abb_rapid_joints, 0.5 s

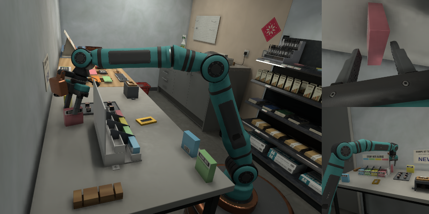R joints 17 22 75 17 71 -59, 907 -195 72, 27 21 -94, -61 79 0, 51. Base. Camera 832 675 453, -34 -86 -38, -94 32 11
MoveAbsJ [17.1,22.3,75.1,17.0,71.1,-58.6], vmax, fine, tool0;
g_MoveTo 51.3;
Set_base [0.0,0.0,0.0];

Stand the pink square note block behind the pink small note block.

g_MoveTo 21.2;
